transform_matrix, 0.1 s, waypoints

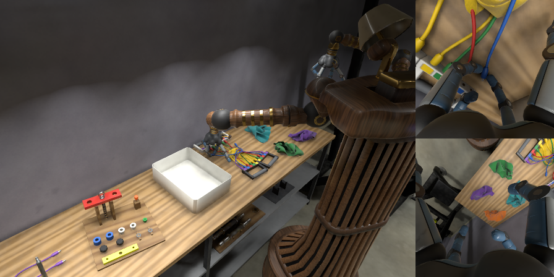R 570 -151 526, 0 0 -100, 88 47 0, 163, tips 0 -148 155, 79 1 179, 0 35 132, -80 0 179. L 609 567 18, 0 0 -100, -84 -54 0, 163, tips 0 149 155, 19 0 179, 0 -34 132, -20 0 178. Base. Camera -899 1087 1170, 80 -25 -54, -27 -96 5
right matrix: -0.469 0.883 0.004 0.570 0.883 0.469 -0.001 -0.151 -0.003 0.003 -1.000 0.526; gripper: 0.163; thumb: 0.000 -0.148 0.155; index: 0.079 0.001 0.179; middle: 0.000 0.035 0.132; ring: -0.080 0.000 0.179
left matrix: 0.536 -0.844 0.000 0.609 -0.844 -0.536 0.004 0.567 -0.003 -0.002 -1.000 0.018; gripper: 0.163; thumb: 0.000 0.149 0.155; index: 0.019 0.000 0.179; middle: 0.000 -0.034 0.132; ring: -0.020 0.000 0.178
base: 0.000 0.000 0.000

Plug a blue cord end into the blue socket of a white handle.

right matrix: -0.473 0.881 0.000 0.570 0.881 0.473 -0.001 -0.152 -0.001 -0.001 -1.000 0.526; index: 0.080 0.001 0.179
left matrix: 0.549 -0.836 0.000 0.609 -0.836 -0.549 0.000 0.567 0.000 0.000 -1.000 0.018; gripper: 0.164; thumb: 0.000 0.148 0.155; index: 0.019 0.000 0.178; middle: 0.000 -0.034 0.133; ring: -0.021 -0.001 0.178
